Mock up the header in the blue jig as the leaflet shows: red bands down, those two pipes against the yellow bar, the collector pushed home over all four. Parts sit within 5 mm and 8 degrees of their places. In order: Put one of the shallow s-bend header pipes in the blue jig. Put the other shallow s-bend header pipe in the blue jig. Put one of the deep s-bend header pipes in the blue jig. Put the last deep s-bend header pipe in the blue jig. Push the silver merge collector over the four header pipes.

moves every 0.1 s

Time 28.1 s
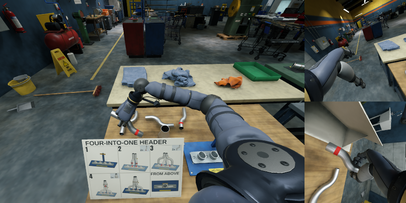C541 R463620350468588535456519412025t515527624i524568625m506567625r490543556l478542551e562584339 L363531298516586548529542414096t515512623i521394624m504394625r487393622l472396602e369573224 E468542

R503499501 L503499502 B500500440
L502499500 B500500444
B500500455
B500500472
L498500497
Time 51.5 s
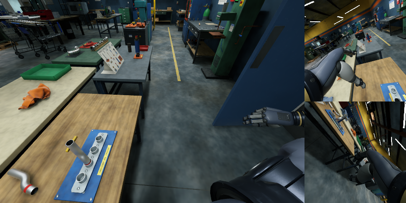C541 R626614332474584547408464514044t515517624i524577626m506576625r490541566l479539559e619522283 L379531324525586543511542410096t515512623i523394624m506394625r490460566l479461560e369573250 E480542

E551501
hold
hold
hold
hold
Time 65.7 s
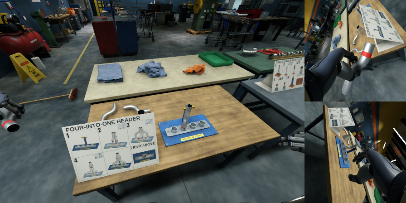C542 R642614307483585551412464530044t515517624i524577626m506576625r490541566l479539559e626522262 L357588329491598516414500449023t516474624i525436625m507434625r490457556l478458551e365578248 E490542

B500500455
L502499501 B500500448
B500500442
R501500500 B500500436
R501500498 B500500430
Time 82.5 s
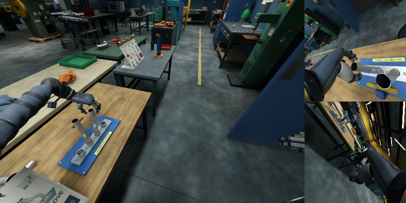C542 R642614307483584551412464530044t515517624i524576626m506576625r490541566l479539559e626522261 L410621366497600507403499477048t515485624i524422625m506422625r490459566l478460560e383574283 E490542

hold
Lt500495500i500504500m500505500
Lt500494500i500505500
Li500505500m500505500
Lt500496500i500505500m500505500
Lt500496500i500505500m500505500
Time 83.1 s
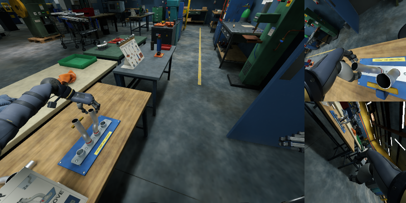C542 R642614307483584551412464530044t515517624i524577626m506576625r490541566l479539559e626522261 L410621366497600507403499477036t515479624i524428625m506428626r490459566l478460560e383573283 E490542

Lt500496500i500505500m500505500
Lt500496500i500505500m500505500
Lt500496500i500505500m500505500
Lt500500499i500505500m500501500
Lt500493498i499504499m500504498
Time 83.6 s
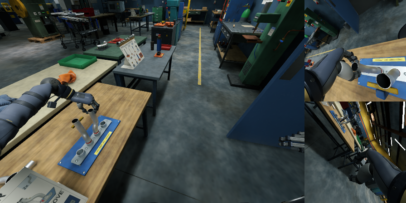C542 R642614307483584551412464530044t515517624i524576626m506576625r490541566l479539559e626522261 L410621366497600507403499477027t515477624i524435626m506434626r490459566l478460560e383573283 E490542

Lt502476493i498510497m499511495r500500498l501500498
Lt504463486i498516494m499517493r500500497
Lt503470489i498514495m499514494l501500497
Lt503471490r500500497
Lm500514494r500500497l501500498
Li498515495l500500498
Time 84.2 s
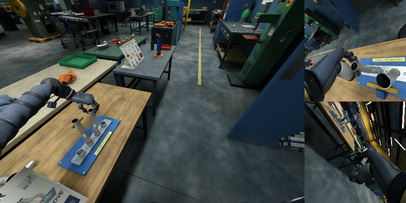C542 R642614307483584551412464530044t515517624i524576626m506576625r490541566l479539559e626522261 L410621366497600507403499477023t515473624i523435625m505435625r490459561l479460556e383574283 E490542

Lr500500497l500500498
L500499500
L498494499501497499500r500499497l500499498
L497489498502492499500
L496488498502487499500t503467487i497517494m500516493l500499498
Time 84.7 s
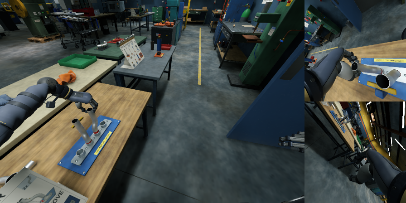C542 R642614307483585551412464530044t515517624i524576626m506576625r490541566l479539559e627522261 L409618366498600508405500469023t515473624i524436625m506435625r490459558l479459553e381573280 E490542

L496491498501484500500t504465486m499517493r499499498l500499498
L495493500500483500500t504462483i497519492m499519491e488494487
L496493500500482499500t505460482i497521492m499520491r500499499
L496493500500482500500
L495494499500482500500r500499500
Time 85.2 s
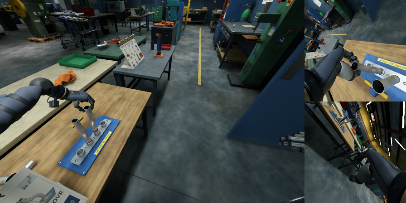C542 R642613307483584551412464530044t515517624i524576626m506576625r490541566l479539559e626522261 L406614366495600507421500439022t515473624i524436625m506435625r490458556l478458551e375571273 E490542

L495495498501482500500
L496496497501482500500
L497498496502482501500
L498498494502482501500
L500498493503482501500
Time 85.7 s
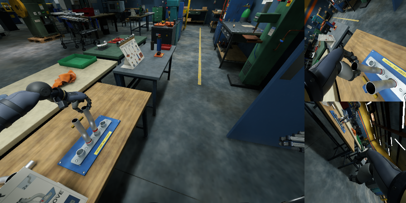C542 R642613307483584551412464530044t515517624i524576626m506576625r490541566l479539559e626522261 L404613363491599508446502416022t515473624i524436625m506435625r490457556l478458551e370569266 E490542

L500498493503482501500
L501499494502482502500
L501499495502482502500e498496497
L500499496501482501500e499496499
L499499497500482500500
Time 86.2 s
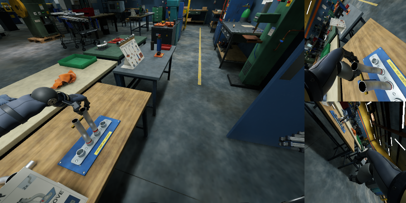C542 R642614307483584551412464530044t515517624i524576626m506576625r490541566l479539559e626522261 L404613361486599507478504403022t515473624i524436625m506435625r490457556l478458551e368568262 E490542

L499499498500482500500
L499499498500481500500
L499499498500481500500
L500499498500482500500
L500499498500482500500
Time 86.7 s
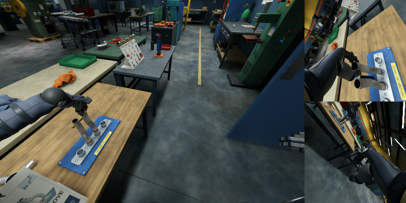C542 R642614307483584551412464530044t515517624i524576626m506576625r490541566l479539559e627522261 L403613359485599502513504401022t515473624i524436625m506435625r490457556l478458551e370569266 E490542

L499499498500482500500
L499499498500482500500
L500498498500482500500
L499499498500482500500e507499512
L498499497500482500500
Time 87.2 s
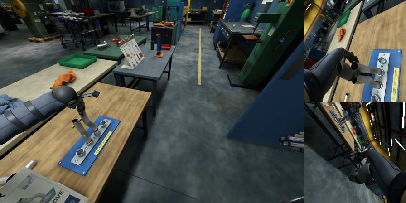C542 R642614307483585551412464530044t515517624i524576626m506576625r490541566l479539559e626522261 L403613358486599497546504411022t514473624i524436625m506435625r490457556l478458551e373570271 E490542

L496499497499483499500
L495500497500485497500
L494500496500487496500
L494501496500489497500
L496503497500491498500
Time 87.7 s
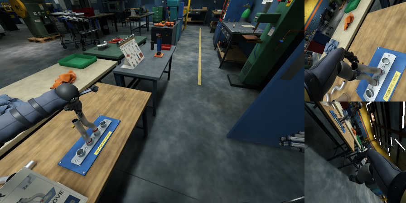C542 R642614307483584551412464530044t515517624i524576626m506576625r490541566l479539559e627522261 L400614356492599494567500426022t515473624i524436625m506435625r490457556l478458551e375571274 E490542

L498506498500494498500
L499509499500497499500
L499511499
L500511499
L500509500
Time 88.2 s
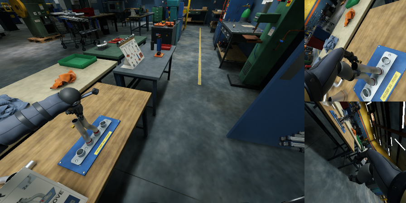C542 R642614307483584551412464530044t515517624i524576626m506576625r490541566l479539559e627522261 L400620356494600493570499429022t515473624i524436625m506435625r490457556l478458551e376574273 E490542

L500505500
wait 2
Lt503469488i497516494m500515493
Lt501489497i499506498m500505498
Lt500501500i500499500m500499500
L501498500t500502500i500498500m500498500
Lt500503500i500497500m500497500
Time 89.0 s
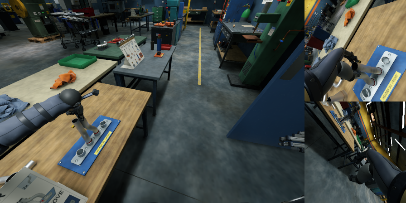C542 R642614307483584551412464530044t515517624i524576626m506576625r490541566l479539559e626522261 L400620356494600493570500429026t515475624i524434625m506434626r490457556l478458551e376574273 E490542

L500497500t500503500i500496500m500496500
L500486500t500509500i500490500m500490500r500501502l500500503
L499475499t500507500i500492500r500502506l500501503e497487501
L489472492500502500500t500504500m500495500r500501504l501502506
L476477484500503500500l500501503
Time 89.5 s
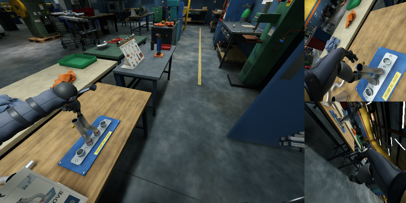C542 R642614307483584551412464530044t515517624i524576626m506576625r490541566l479539559e626522260 L398611355493600494569500428045t514483624i524424625m506423626r490459561l478460555e373570272 E490542

L466492477499504500500r500500502l500500503
L462507473498505500500l500500502
L461518473498504500500m501501500r500500502
L463522475499504501500r500500502
L465524475499504501500r500500502l501500501
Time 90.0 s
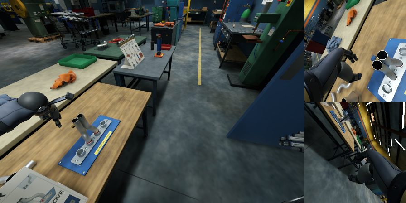C541 R642613307483584551412464530044t515517624i524576626m506576625r490541566l479539559e627522261 L378615342492599492563499423044t514483624i524424625m506424626r490459563l478460558e364568252 E490542

L465524474499504501500r500500502
L465525474499504501500
L465526474500504501500r500501501l500501501
L465525473500504502500r500501501
L465524473499504502500
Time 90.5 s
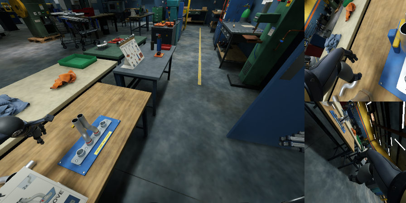C541 R642613307483584551412464530044t515517624i524576626m506576625r490541566l479539559e627522261 L358629327489599491557499418044t514483624i524424625m507424626r490460566l479461560e359565234 E490542

L465523473500504502500
L466523473500504502500
L466523472500504502500
L467523471500504502500
L470521472499504501500
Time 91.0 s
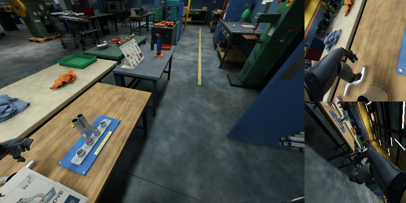C541 R642613307483584551412464530044t515517624i524576626m506576625r490541566l479539559e626522261 L339642312485598492551501414044t514483624i524424625m507424626r490460566l479461560e359560222 E490542

L473519474499503501500
L477518476500503502500
L482516479500503502500
L486513482499502501500
L488510487
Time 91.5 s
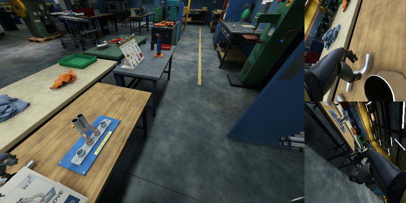C541 R642613307483584551412464530044t515517624i524576626m506576625r490541566l479539559e626522261 L327651300482598491545501411044t514483624i524424625m507424626r490460566l479461560e359557218 E490542

L493506492499501500500
hold
L500500500
hold
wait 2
L500500501
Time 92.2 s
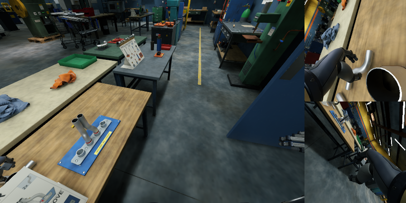C541 R642614307483584551412464530044t515517624i524576626m506576625r490541566l479539559e626522261 L325653298481598491545500411044t514483624i524424625m507424626r490460566l479461560e359557218 E490542

hold
hold
hold
E508500
E531500
E558500
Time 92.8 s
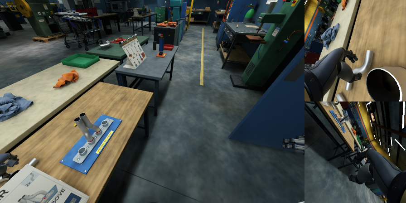C541 R645613301485584551413464534044t515517624i524576626m506576625r490541566l479539559e627522256 L328653305481598491541500409044t514483624i524424625m507424626r490460566l479461560e358558223 E492542

E574500
E568500
hold
hold
hold
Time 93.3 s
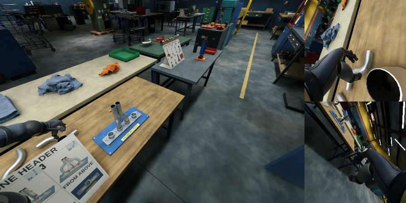C541 R659613255500584554427464558044t515517624i524576626m506576625r490541566l479539559e629522216 L357653351479598497512500401044t514483624i524424625m507424626r490460566l479461560e362558265 E509542

hold
hold
hold
hold
L497512499t501501500i500498500m500498500
L495523499
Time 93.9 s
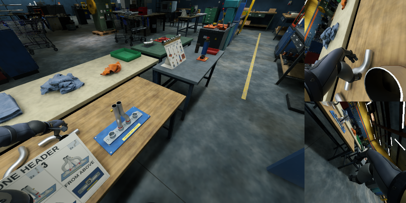C541 R659614254501584554427464558044t515517624i524576626m506576625r490541566l479539559e629522215 L357656352479598497512500401045t515484624i524423625m507423626r490460566l479461560e363558266 E510542

L494526499
L495524499t500501500
L496520499
L497514500501500500500
L498507500
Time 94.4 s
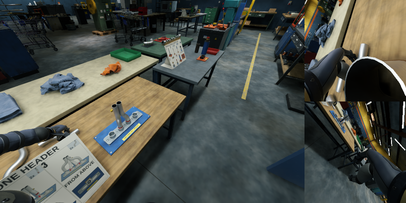C541 R659614254501584554427464558044t515517624i524576626m506576625r490541566l479539559e629522215 L355667352480598498512500401047t515484624i524422625m507422626r490460566l479461560e364565270 E510542

L499502500
hold
hold
Lt500496500i500504500m500505500
Lt500495500i500505500m500506500
Lt500495500i500505500m500506500
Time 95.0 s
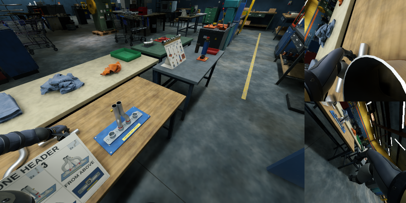C541 R659614254501584554427464558044t515517624i524576626m506576625r490541566l479539559e629522215 L355667352480598498512501401039t515481624i524426625m507427626r490460566l479461560e365565270 E510542

Lt500496500i500505500m500506500
Lt500496500i500505500m500506500
Lt500496500i500505500m500506500
Lt500496500i500506500m500500499
Lt500501500i500506500
Lt500493498i499504499m499506498
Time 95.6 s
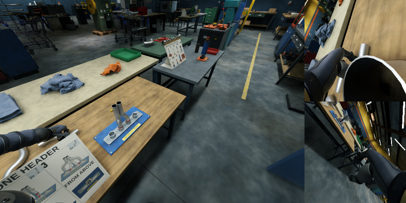C542 R659614254501584554427464558044t515517624i524576626m506576625r490541566l479539559e629522215 L355667352480598498512501401031t515478625i524433626m507431625r490460566l479461560e365565270 E510542

Lt502476493i498511496m499514496r500500498l501499498
Lt504463486i497516494m499519493r500500497
Lt504464486i498516494l501500497
Lt504464485i498517494m499518492r500500497l500500497
Lt504461483i498519493m499520491r500500497
Lt504460483r500500497l500500498
